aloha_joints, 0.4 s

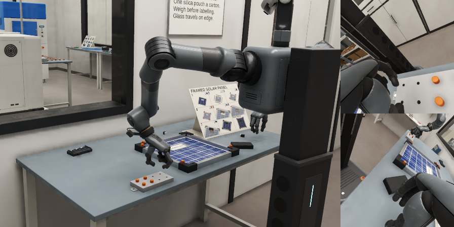R joints 71 90 -121 98 -25 44 54, 393 -323 76, 0 0 -100, -9 100 0, 39, tips 17 19 124, 26 75 125, 6 74 125, -13 40 66. L joints 54 100 -99 116 120 -64 -134, 262 410 52, 0 0 -100, 77 64 0, 19, tips 17 -22 108, 26 -71 109, 6 -44 75, -13 -40 66. Torso joints 729. Base. Camera -882 1161 620, 80 -55 -24, -56 -83 4
[0.951, 1.737, -1.720, 2.026, 2.099, -1.112, -2.334, 0.20, 0.017, -0.022, 0.108, 0.026, -0.071, 0.109, 0.006, -0.044, 0.075, -0.013, -0.040, 0.066, 1.235, 1.577, -2.116, 1.717, -0.438, 0.775, 0.940, 0.41, 0.017, 0.019, 0.124, 0.026, 0.075, 0.125, 0.006, 0.074, 0.125, -0.013, 0.040, 0.066, 0.729, 0.000, 0.000, 0.000]

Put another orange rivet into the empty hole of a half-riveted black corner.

[0.916, 1.726, -1.750, 1.846, 2.148, -1.153, -2.521, 0.20, 0.017, -0.022, 0.108, 0.026, -0.071, 0.109, 0.006, -0.044, 0.074, -0.013, -0.041, 0.066, 1.233, 1.576, -2.116, 1.715, -0.436, 0.775, 0.938, 0.41, 0.017, 0.019, 0.124, 0.026, 0.075, 0.125, 0.006, 0.074, 0.125, -0.013, 0.040, 0.067, 0.729, 0.000, 0.000, 0.000]
